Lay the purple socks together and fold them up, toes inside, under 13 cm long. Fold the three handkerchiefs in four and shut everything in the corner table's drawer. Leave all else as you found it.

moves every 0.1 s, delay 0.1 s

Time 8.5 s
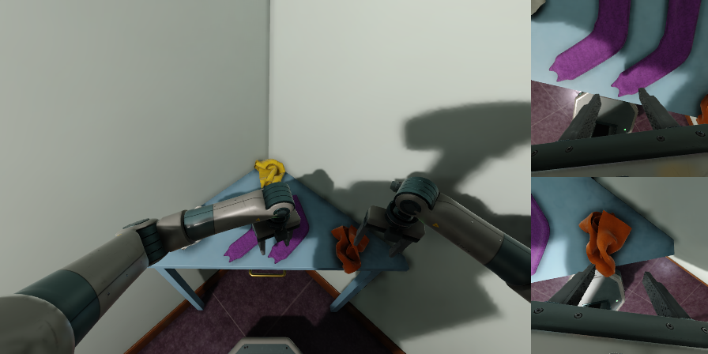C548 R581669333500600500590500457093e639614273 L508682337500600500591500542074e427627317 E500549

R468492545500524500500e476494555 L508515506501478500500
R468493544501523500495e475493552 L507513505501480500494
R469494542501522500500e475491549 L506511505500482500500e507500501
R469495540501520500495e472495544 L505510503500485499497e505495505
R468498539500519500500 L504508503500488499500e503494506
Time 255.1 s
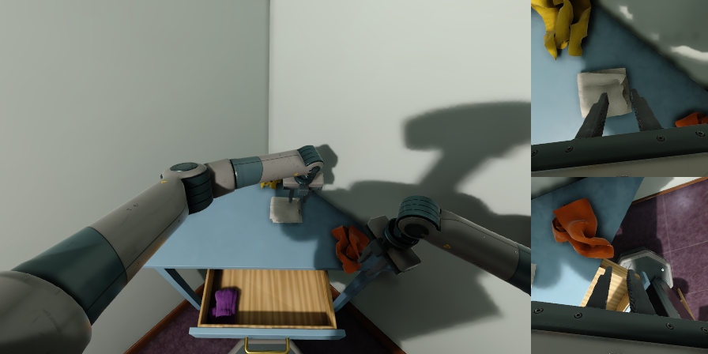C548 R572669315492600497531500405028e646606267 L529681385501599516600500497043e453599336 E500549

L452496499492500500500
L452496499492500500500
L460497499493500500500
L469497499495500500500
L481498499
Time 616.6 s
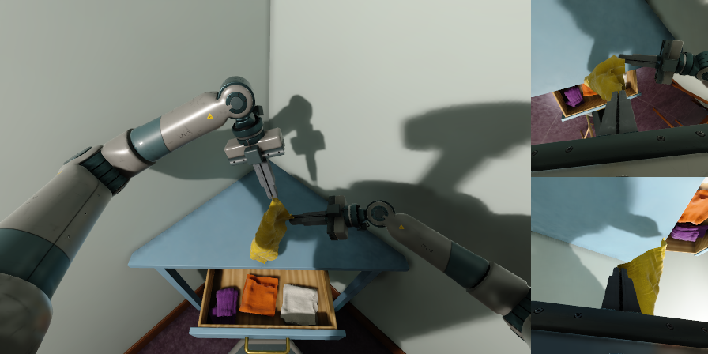C548 R522664352415549521478503403001e633621273 L505622346529593478595469498002e410589337 E500549

hold
R501496498
hold
hold
hold
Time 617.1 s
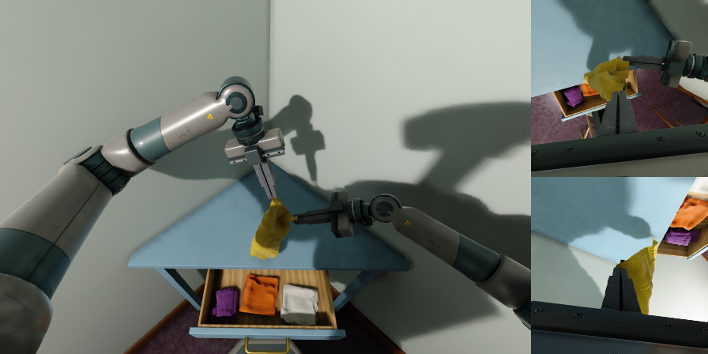C548 R524662351417553519480503402001e634619274 L505622346529593478595469498002e410589337 E500549

hold
hold
hold
hold
hold
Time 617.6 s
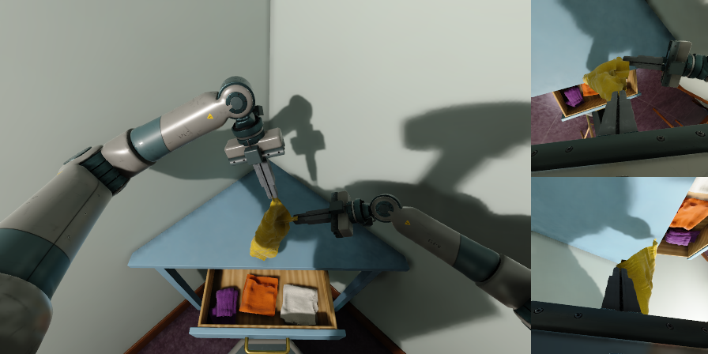C548 R524662351417553519480503402001e634619274 L505622346529593478595469498002e410589337 E500549

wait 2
Re493510495
Re487519490
Re480528485
Re477531484
Re474532483
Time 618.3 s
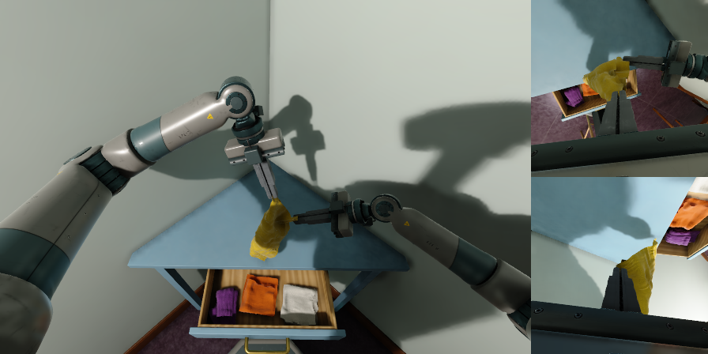C548 R524662351417553519480503402001e630626270 L505622346529593478595469498002e410589337 E500549

R499499499e471531484
Re472527486
hold
hold
L499499499
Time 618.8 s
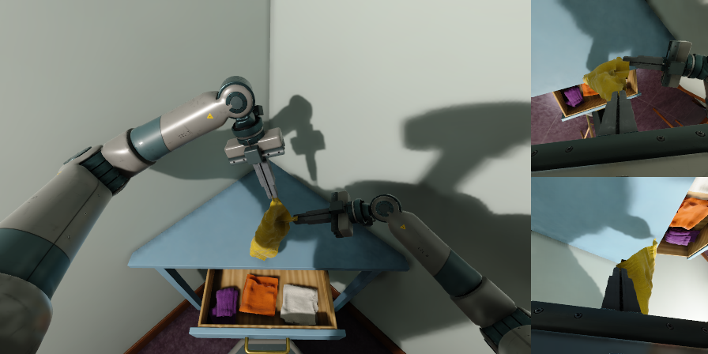C548 R524662351417553519480503402001e621635265 L505622347529593478595469498002e410589337 E500549

hold
hold
Le503505499
Le508514497
Le514524494
Le518530492
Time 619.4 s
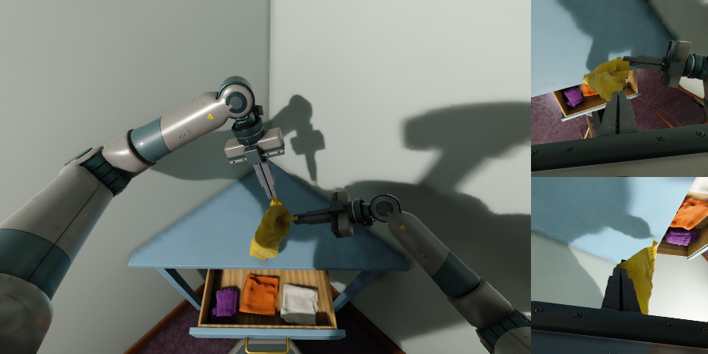C548 R524662351417553519480503402001e621635265 L505622347529593478595469498002e412592336 E500549

Le519530491
hold
hold
hold
hold
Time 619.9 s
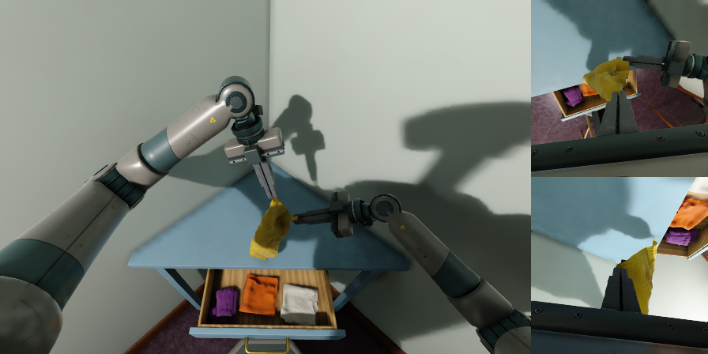C548 R524662351417553519480503402001e621635265 L505622347529593478595469498002e416600334 E500549

hold
R500496499501500498500 L495501498501499499500
R501491499501499495500 L490503497502498498500e482498496
R502484498502498491500 L481507496503496497500e465496492
R503478498503497487500 L473510495504494496500e450493487
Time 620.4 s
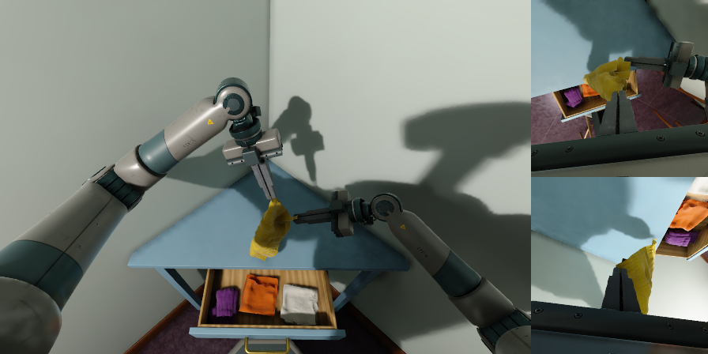C548 R524660351419556519481505402001e622634266 L503623346531593480595468499002e412600333 E500549

R504472498504497484500 L466514494505492495500e442494481
R505469498505497482500 L464516494506490494500e442502473
R504468499506497481500 L465518494506490494500e447508469
R503468499506497482500 L468519495505490494500
R502470499506498484500 L473519497504492495500
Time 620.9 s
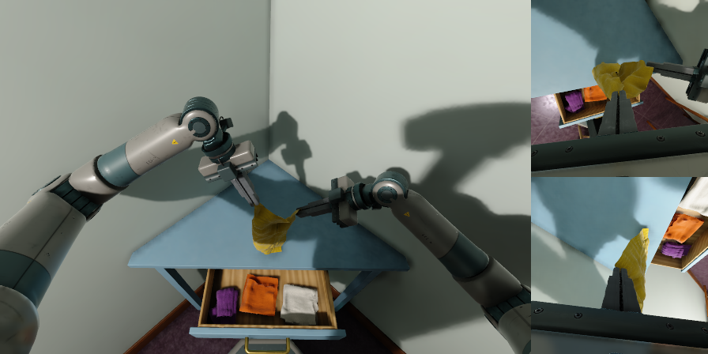C548 R526649351433572520487515402001e625627278 L491629345539591491592461508002e391600324 E500549

R500472500506498486500 L477520498503492495500
R496473500506498487500 L480521499503493495500
R493473500506498487500 L482523499503493494500
R490473500506499488500 L483524499503494494500
R488474500507499489500 L485524499503494493500
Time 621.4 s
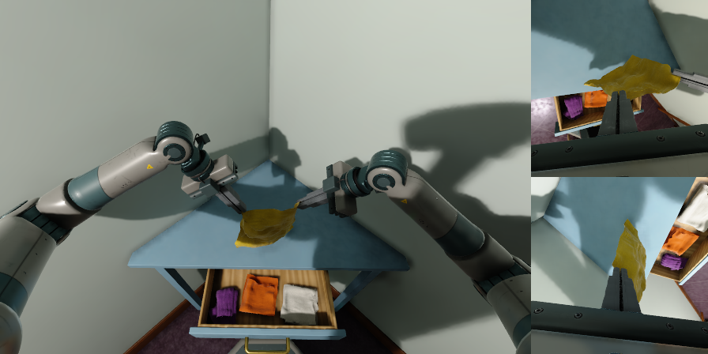C548 R524638351448582525493525404001e622621291 L482639345547588500587453516002e379606311 E500549

R487475500507499489500 L489523499503494493500
R486477500507499490500 L492522499503493493500
R483477500507499490500 L496522500502493493500
R480478501508498490500 L499521501502492493500
R477478501508498490500 L501521502501492493500
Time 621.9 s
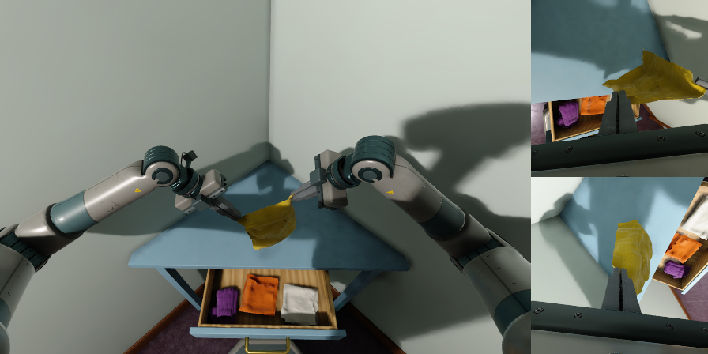C548 R519630352458585532498534406001e613618304 L480647345554584506581446521002e372611300 E500549

R476480501508499490500e466484538 L501520502501492492500
R477483501507499492500e472481534 L501517502500494493500
R482486501505499494500e480481527 L502512501500495494500
R489491500e489486517 L502507500
Re495492509
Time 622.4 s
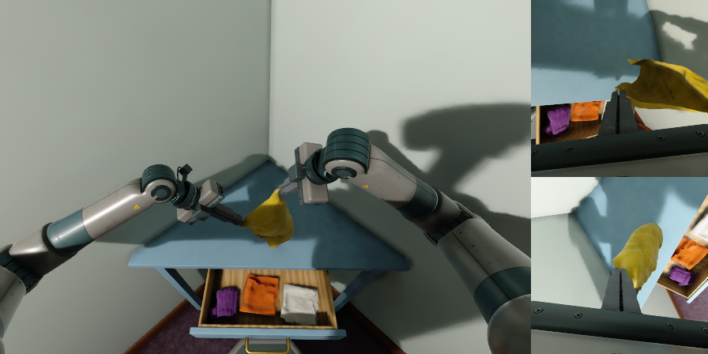C548 R511624353467586538504542409001e604612317 L481654346561579511574439527002e371616292 E500549

R499498499501500500500
hold
hold
L500499499
hold
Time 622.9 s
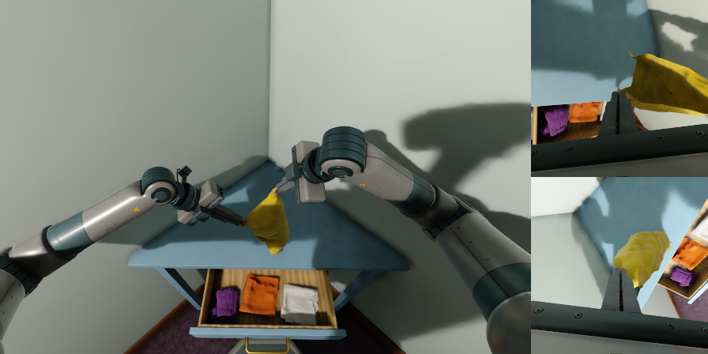C548 R510623353467586539504542409001e603611317 L481654346561578511574439528002e370616292 E500549

hold
L501499499
R502500498 L502499499
hold
hold
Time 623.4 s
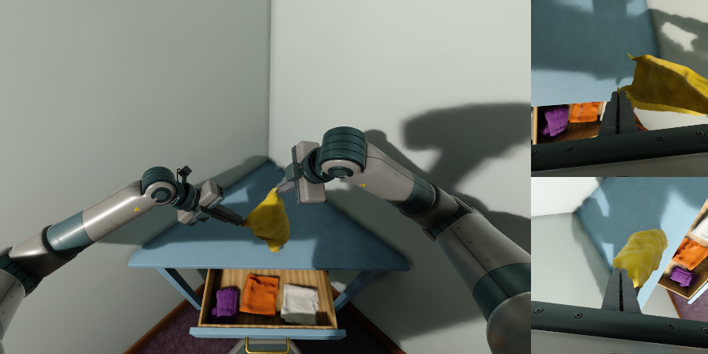C548 R511624353467586539504542409001e603611317 L481654346561578511574439528002e370616292 E500549

R501499499
hold
hold
hold
hold
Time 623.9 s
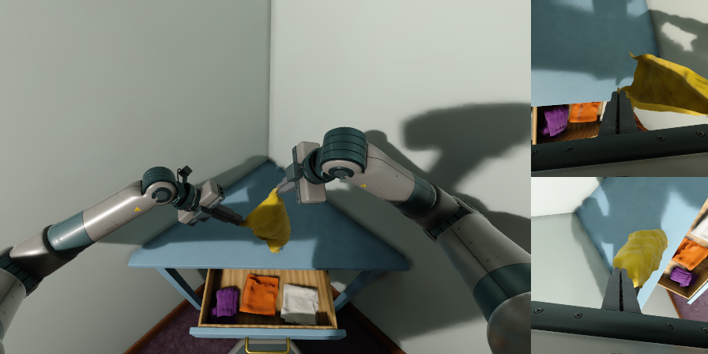C548 R511624353467586539504542409001e604611317 L481654346561578511574439528002e370616292 E500549

hold
hold
hold
hold
hold
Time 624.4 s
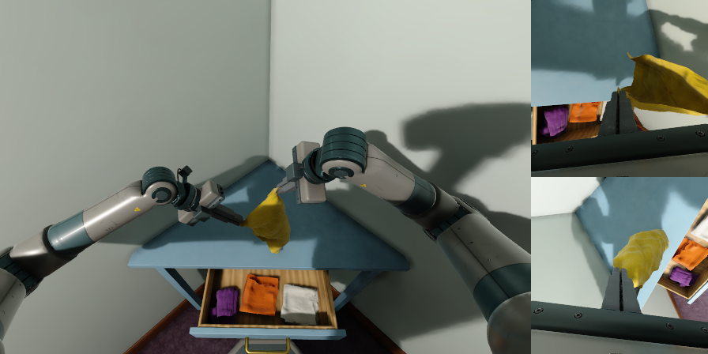C548 R511624353467586539504542409001e604611317 L481654346561578511574439528002e370616292 E500549

hold
hold
hold
hold
hold
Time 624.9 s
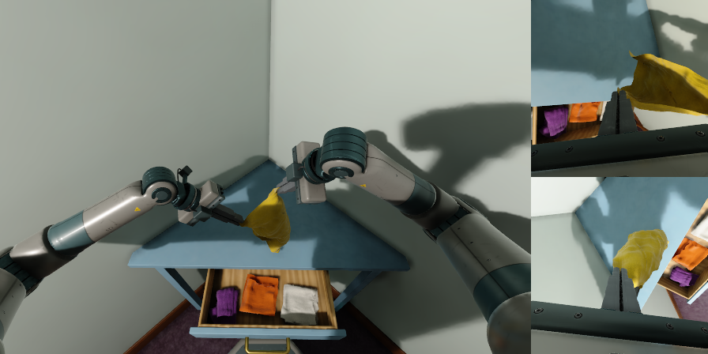C548 R511624353467586539504542409001e604611317 L481654346561578511574439528002e370616292 E500549

hold
hold
hold
hold
hold
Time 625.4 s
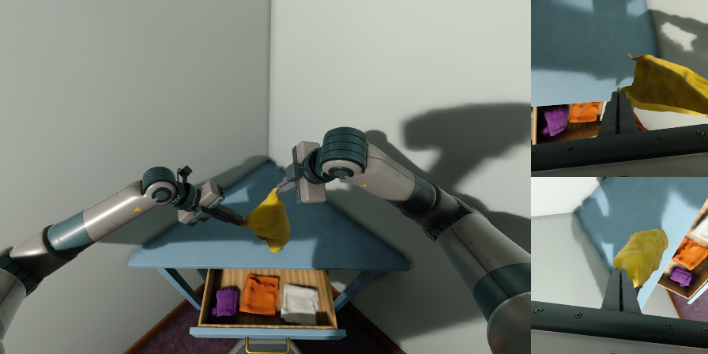C548 R511624353467586539504542409001e604611317 L481654346561578511574439528002e370616292 E500549

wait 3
R498497499e500494504 L501500499499500500512
R496494499e499489508 L501500499498499499526
R494492499e499485511 L502500499497498499500
R494492499e499484511 L501500499496497498503
R495494499e501484509 L499499499494496498500
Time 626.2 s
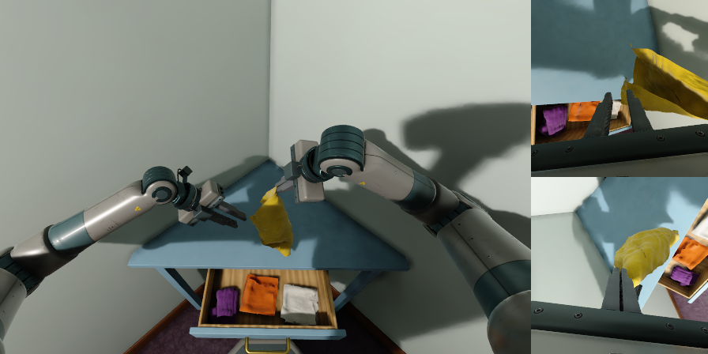C548 R509622353467586539504542410001e603607320 L481654346562578510573439531031e371616292 E500549

R497496498e503486507 L496498498492495498500
Re503490504 L491497498489494498500
L486495497487492497500
L482494497484490497500
L480494497482488496503
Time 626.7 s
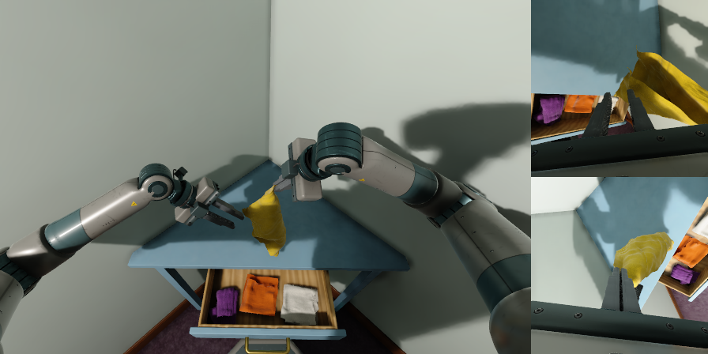C548 R508621353467586539504542409001e604604321 L477653346564577504567442546031e369615291 E500549

R500499499 L482494497481487496500
L484495497481487495500
L489496498481486494500
L493497497481486493500
L497499497481485493500
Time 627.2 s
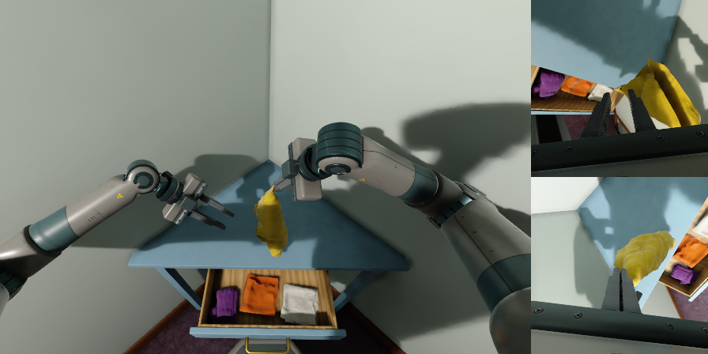C548 R508621353467586539504542409001e604604322 L472652345569573497553453570034e365613288 E500549

L499501497481485493500
L501503497482484493500
L502504498482484492500
L503505498483484491500
L503505498483484491500
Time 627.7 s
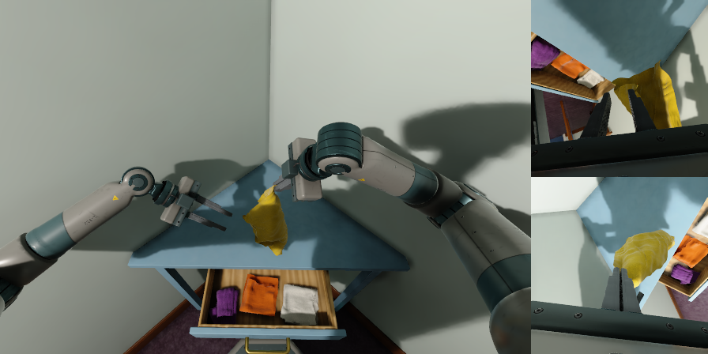C548 R508621353467586539504542409001e604604322 L471653345577564495532469589034e365616284 E500549

L504506498484484490500
L503506498484483489500
L503506498485483489500
L503506497486483488500
L503506498487483488500
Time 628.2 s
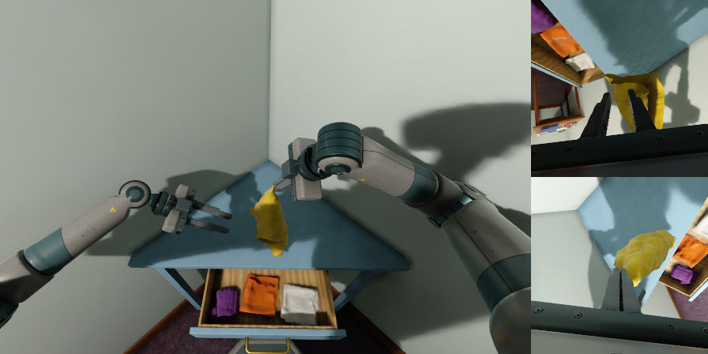C548 R508621353467586539504542409001e604604322 L472655344585552500508487599034e364620276 E500549

L503506498488484488500
L503505499490486490500
L503503499493490493500
L502501499496494496500
hold
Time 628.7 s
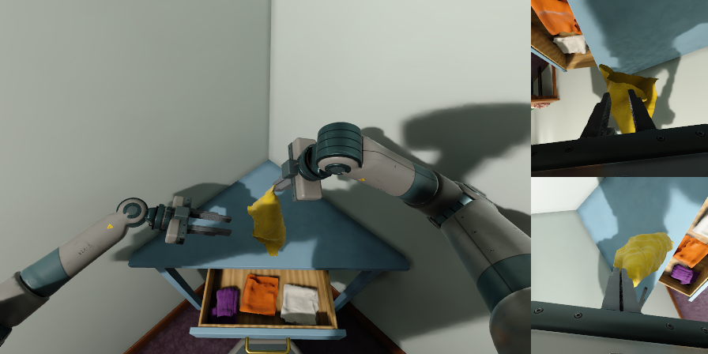C548 R508621353467586539504542409001e604604322 L473657344591541509490500600034e364623268 E500549

hold
hold
hold
hold
hold
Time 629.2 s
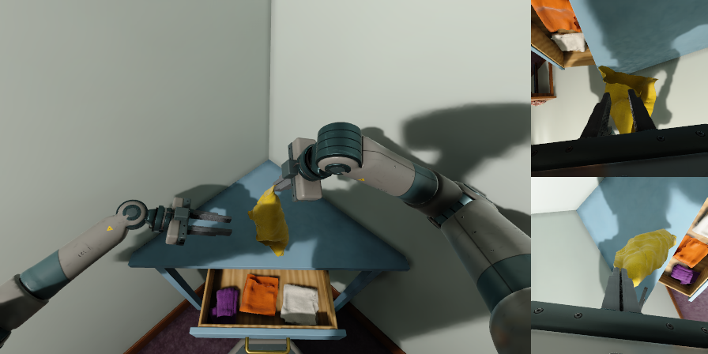C548 R508621353467586539504542409001e604604322 L473657344591541510489500599034e364624267 E500549

hold
hold
hold
hold
hold
